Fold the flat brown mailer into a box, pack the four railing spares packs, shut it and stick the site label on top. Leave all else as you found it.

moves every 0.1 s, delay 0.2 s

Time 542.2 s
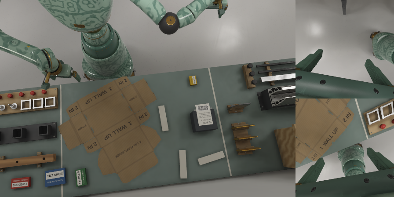C576 R402734331500600500400500507110e339670365 L582741423500600501400500507110e523697382

hold
B501501500
B504503500
R500500500 L500500500 B508507501
B512511502
B515514502
B518516502
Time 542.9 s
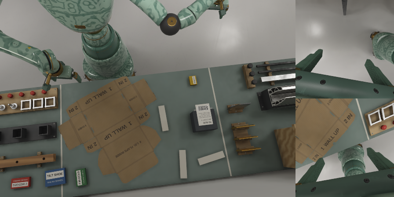C576 R405734328500600500400500507110e342670361 L584741420500600501400500507110e526697379

B520518502
B523521502
B525523503
B526524503
B527525503
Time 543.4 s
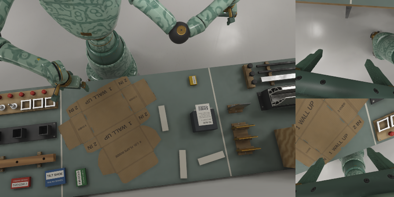C576 R416734315500600500400500506110e352670348 L595741409500600501400500506110e537697368

B528525503
B527524503
B527524503
B526523503
B523521503
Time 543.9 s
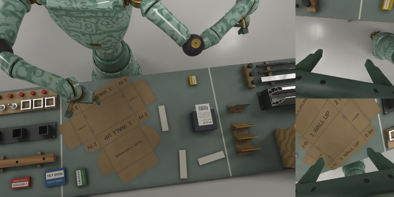C576 R430734299500600500400500505110e366670331 L608741395500600501400500505110e550697353

B521519502
B518517502
B515514502
B512511501
B509507501
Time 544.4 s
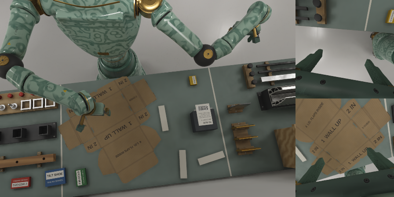C576 R441734287499600500400499504110e377670319 L618741385500600501400500504110e561697343

B505504501
hold
hold
hold
hold
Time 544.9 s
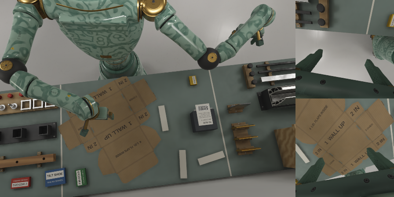C576 R443734285499600500400499503110e379670316 L620741383500600501400500504110e563697340

hold
R500502500 L500502500
R500508501e502496499 L500507500e501499496
R500515501e503496499 L499514500e502500493
R500516500e502500498 L499516500e502503494
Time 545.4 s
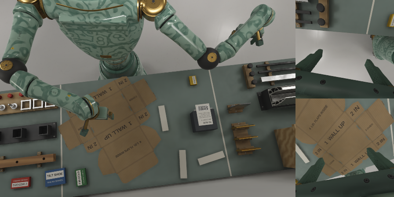C576 R443736285500600500400500503110e380670316 L620743383500600501400500504110e563697340

R500509500e502499499 L500511500e502500496
Re502495500 Le502495498
hold
hold
hold
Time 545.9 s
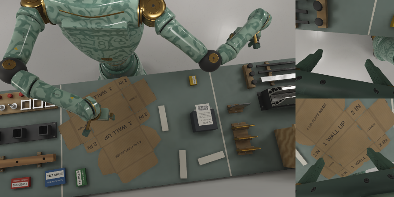C576 R443740285500600500400500503110e380668316 L620748382500600501400500504110e564697338

hold
hold
R502500502501501499500
R507501505502503496500
R513502508504506492500e498504499
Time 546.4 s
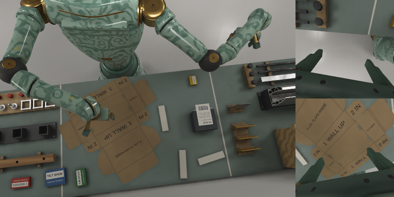C576 R444740285500600501400500504110e381669316 L620748382500600501400500504110e564697338

R520502511506510489500e496504500
R527501514508514485500e495508499
R533498517512517482500e495512498
R538494519516521480500e495514498
R542488519519526478500e494515498
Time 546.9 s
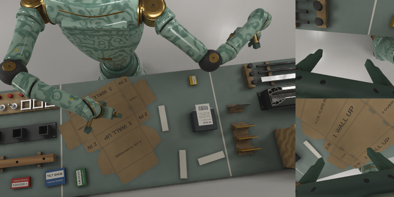C576 R456741291525596512406521527110e379673315 L620748382500600501400500504110e564697338

R545480518524529476500e491516499
R545472513529533474500e490519499
R543465506535536474500e489521500
R537460497541538475500e489522501
R529457486546539475500e489523501
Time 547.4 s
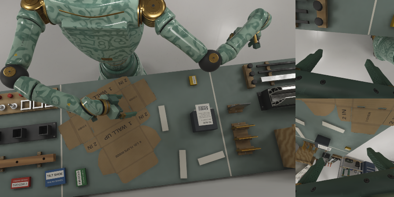C576 R481729299574564522453525585110e375682315 L620748382500600501400500504110e564697338

R521456474551539475500e487525503
R510460462556539475500e487526504
R498468453560539475500
R486481448561538476500
R476496447561536476500
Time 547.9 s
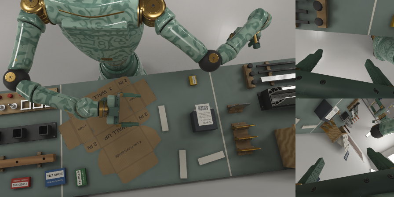C576 R490708282599513490516438576110e369693316 L620748382500600501400500504110e564697338

R467511449561535475500
R462524455559533476500e489525508
R459536463558533478500e490521508
R458544473555532479500e491520509
R459550485550530481500e491519509
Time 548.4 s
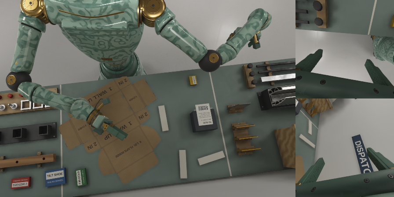C576 R472716256578515439491406466110e363706320 L620748382500600501400500504110e564697337

R461551495546528484500e492517509
R465548503541526487500e493515508
R469545510537524490500
R473540515532521493500
R477533516527519494500
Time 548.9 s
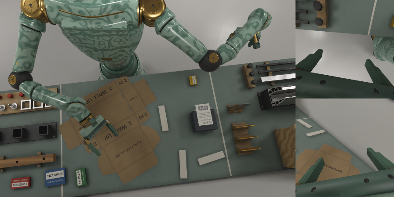C576 R452743255552553432439467428110e359715324 L620748382500600501400500504110e564697337

R482526515522515496500
R486520514517511497500
R490513511511508499500
R494508507507505500500
hold
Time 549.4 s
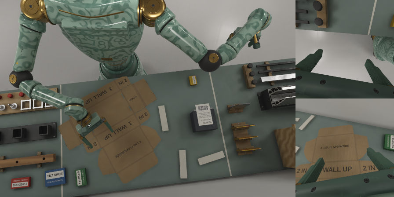C576 R442756263540573444420498440110e356718327 L620748382500600501400500504110e564697338

hold
R500500500500500500500
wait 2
L500499501
L500497502502500500500
L501494504504500499500
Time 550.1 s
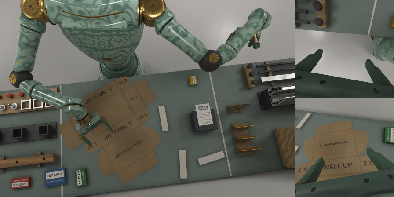C576 R442757263539574446419500442110e357718327 L620748382500600501400500504110e564697338

L503490506506501498500
L503487507508501497500
L504483508510501496500e494510496
L505479507513501495500e494513497
L505475506515502495500e492514496
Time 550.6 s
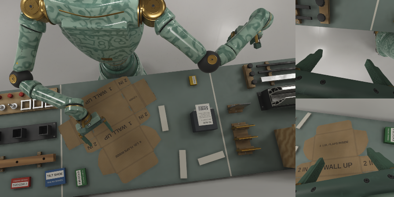C576 R442757263539574446419500442110e357718327 L621743385504599512400503505110e562700336

L505471505516503494500e491516496
L505468501518503493500e489519496
L504465497520503491500e487521496
L503462491521504490500e485523497
L501461485522505489500e484526499
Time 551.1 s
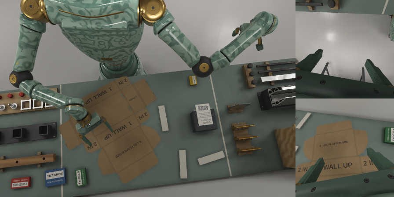C576 R442757263539574446419500442110e357718327 L624727387517589541402513512110e556709334

L498461477523506488500e482529501
L494463469523508488500e481531503
L490466461524509486500e479534506
L484472454524511485500e476536509
L478478447524513485500e474537513
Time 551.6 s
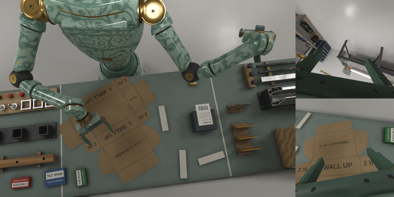C576 R442757263539574446419500442110e357718327 L622706374541558570409526532110e546725335

L471487441523515486500e473537518
L463498438522517486500e471538523
L456508437521519486500e470537528
L452513436519523486500e472533532
L453512432516529484500e479527533
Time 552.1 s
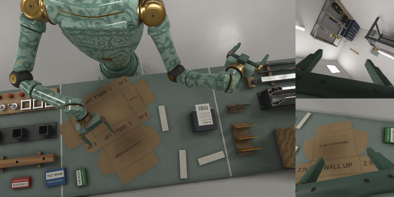C576 R442757263539574446419500442110e357718327 L606700342572510568432528568110e530746345

L457506424511536482500e492518529
R500499501 L456502411507545482500e504511525
L446507401505553484500e513506523
L429522401505558488500e517503523
L410543410507561494500e519502524
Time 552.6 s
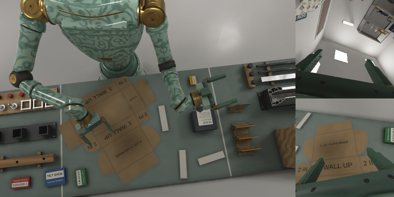C576 R442757263539574446419500442110e357718327 L579705299596471505501521598110e527755360

L392558425511562499500e521500524
L389547449512557494500e523496518
L403510474508546480500e524492510
L419475489501534466500e524489501
L429458499494526456500e523487495
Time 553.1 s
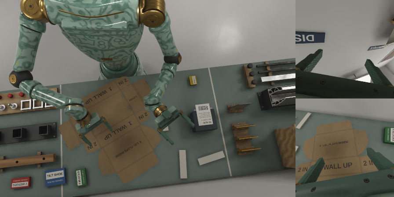C576 R442757263539574446419500442110e357718327 L526726260544468416589502546110e537754370

L432458508490522451500e523486493
L435469515489519450500e522485492
L439483519489516448500e521484492
L447498520489513448500e521483492
L455510521489511448500
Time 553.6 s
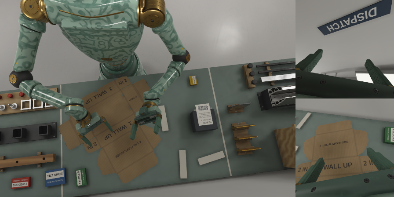C576 R442757263539574446419500442110e357718327 L487709263469453418571430513110e547748366

L465520520489510449500e520481492
L476528518489508450500e528473489
L490534514489506450500e523476491
L502536510490504451500e518481494
L513535506491503453500e516482495
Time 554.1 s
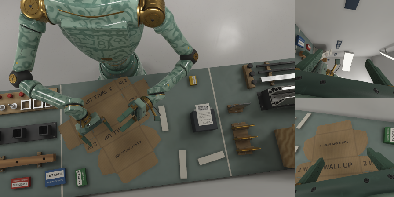C576 R442757263539574446419500442110e357718327 L468720274425493434487404525110e556740363

L524533503492501454500e514482496
L533529500493500456500e513483497
L537524499495498461500e511485496
L537519498498497466500e509487495
L535515499503495472500e505489493
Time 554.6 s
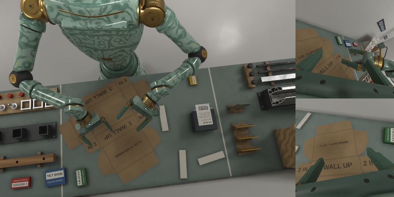C576 R442757263539574446419500442110e357718327 L480738276440545433421453539110e563731362

L530514501508492480500
L523514503512491487500
L517514505514489492500
L513513507515488496500
L511511508515488497500e497493485
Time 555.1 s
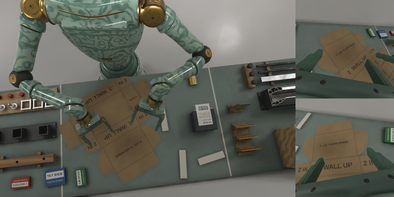C576 R442757263539574446419500442110e357718327 L496747276472572436404485526110e564726357

L509508508514489497500e497492485
L508506507512490497500e496493487
L508504506510491497500
L507502506508492496500
L507501505506493496500
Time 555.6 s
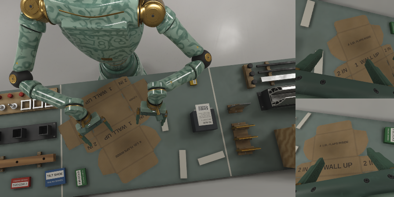C576 R442757263539574446419500442110e357718327 L502752280489587452401488501110e562722350

L506500504505494497500
L505500503504495497500
L504499502503496498500
L503499502503497499500
L503499501502498499500
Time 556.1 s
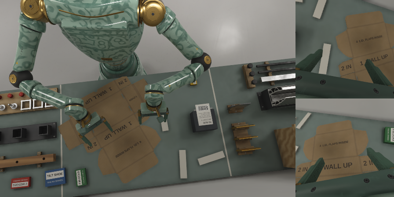C576 R442757263539574446419500442110e357718327 L505752282500592460401495488110e561720346

hold
hold
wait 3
L499499501
hold
L500499501
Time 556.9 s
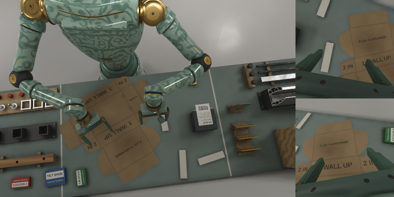C576 R442757263539574446419500442110e357718327 L506752282502593463401496486110e561719345

hold
hold
R512513492500500500496 L499515493500500500468
R525527484500500500493 L498530486500500500460
R531532482 L498536483500500500460
R529531482500500500497 L498535484499499500460
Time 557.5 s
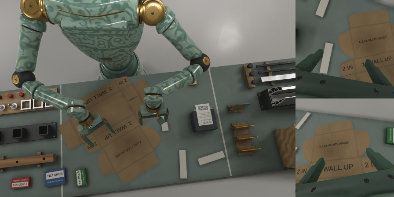C576 R447763260539575446419500442103e363721326 L505759279502593463401496486078e559723345

R526532483 L497534485499499500460
R524533484 L497535485499500500460
R519537485 L498540486
R513539486 L499543488
R507530491 L499536493
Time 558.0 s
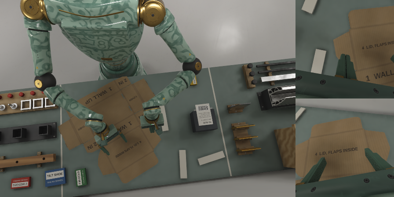C576 R460782250539575446419500442100e385726325 L504779271502593463401496485000e551732345

R502519497 L500526497
R500509500499500500500 L500513500
L500504500
hold
hold
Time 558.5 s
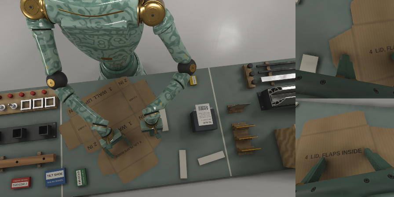C576 R462790247539573445419499442100e393727327 L504791269502592462401497486000e548736347

R497506504502501500500 L499503500
R494505508502503500500 L497503500
R489505514502506500500 L495503501
R485505520502509500500 L493504501
R483505523502511500500 L492504502501500500500
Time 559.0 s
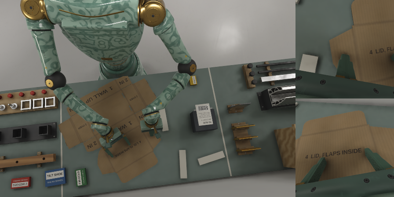C576 R461790250537573443417499445100e389729328 L503791269502592462401497485000e548736347

R484505524502511500500e480515511 L491504503
R485506525503511500500e484513512 L491504503
R487506526503511500500e488515514 L491504504
R488506527503511500500 L492504504
R490506525503510500500 L492504504
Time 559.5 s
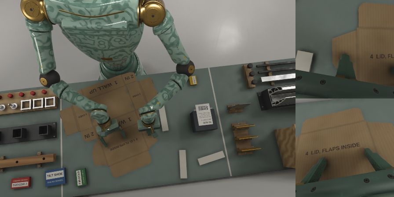C576 R453790262525573436407499463100e379738335 L499791270503592462401497485000e546737346

R492505522503509500500 L493504504
R494505519503507500500 L494504504
R496505512
hold
hold
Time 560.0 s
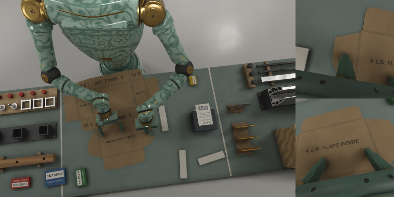C576 R449790272516573433403499476100e377744341 L497791272503592462401497485000e545738346

R499505506502501500500
R500505509502502500500
R502506512503503500500 L501504501
R503505513
R503505512502502499500 L502504500
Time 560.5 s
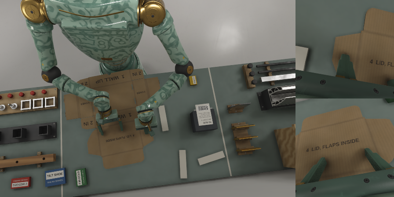C576 R449790274514573433402499479100e377745343 L497791272502592462401497486000e545738346

R503506510 L503502499
R502506507 L512493497
L522484495
L527491493
L528504492
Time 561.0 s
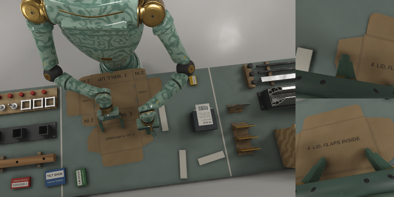C576 R450790277513573433402499481100e378747345 L502787271502593462401497486000e548736346

L518513495
L507514498
L501509500
hold
hold
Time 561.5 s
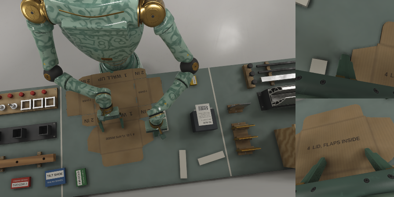C576 R450790277513573433402499481100e378747345 L510791269502593462401497486000e551735348

L496502501500499500500
L493502502
R501505503 L490502502
L489500502501499501500
L491495502
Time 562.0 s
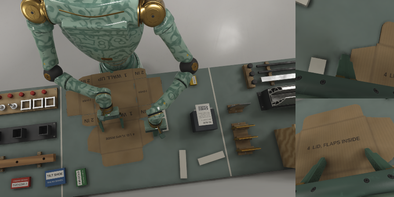C576 R450790277513573433402499481100e378747345 L508791269504592462401497484000e550736348

L493488501500500501500
L492485500
L491485500
L490485500
L488485499
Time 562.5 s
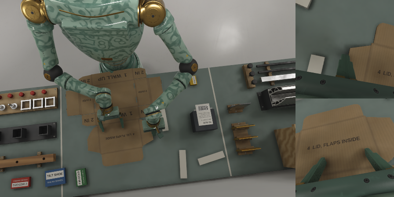C576 R450790278512573433402499481100e378747345 L506786269505593462401498483000e549735346

L487487499
L489489499
L500495502500501503500
L511501506502501506516
L512505508506502515500
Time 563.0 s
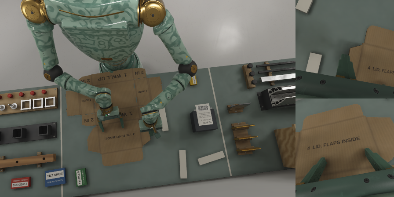C576 R450790278512573433402499481100e378747345 L503780269503593463401496484000e549733345

L505507507510504525514
L499508506512505530500
L495508505512506531504
L491511502511507530500
L487512499510508527500
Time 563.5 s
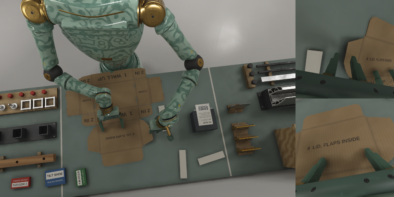C576 R450790278513573433402499481100e378747345 L506784273459589482411456486034e555732350

L483505498509509518500
L481498497509509508486
L485492498513512504500
L489488498517515505500
L493490498512511504500
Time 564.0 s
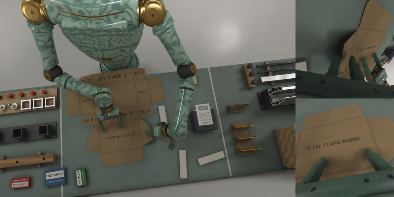C576 R450790278512573433402499481100e378747345 L498786272433574509425434488021e543732338

L497495500504504501479
L500499501
hold
hold
R496493517501498499497e488501504
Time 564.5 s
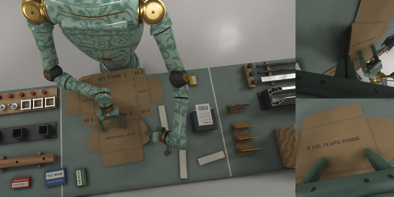C576 R450790278513573433402499481100e378747345 L496783272433570523426433488002e536727329

R490483534501494499492e473503510
R483484542499490499500e462503516
R480494546498487499494e455500519
R479499547498485499500
R479500547499484499494
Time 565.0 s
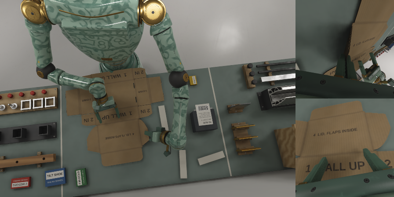C576 R444785295523572435406500467086e362748351 L496783272432570523427433488002e536727329

R479500548498485499500
R479500548498485499495e457484521
R480503548498486500500e460482521
R482507545498488499500
R488514533499492499500
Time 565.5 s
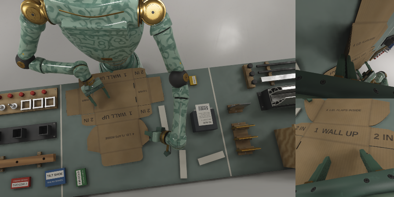C576 R432785321542570442419500442075e338741364 L496783272432570523427433488002e536727329

R495518519500497500500 L500498501498500501500
R499513508 L502489505488501506500
R499507504 L503478511478502512500
L504471516472504513500
L502470518471507513500
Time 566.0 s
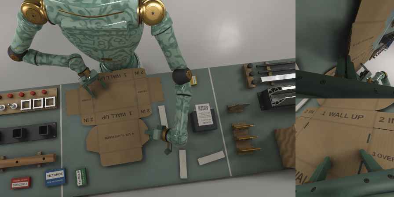C576 R429789331547568443423500436075e333740371 L496778274426567511433426501002e545731339

L500470520471509511500
L498472523471510509500
L497474527470511508500e509513538
L496475529470512506500e503514537
L495479530471514505500
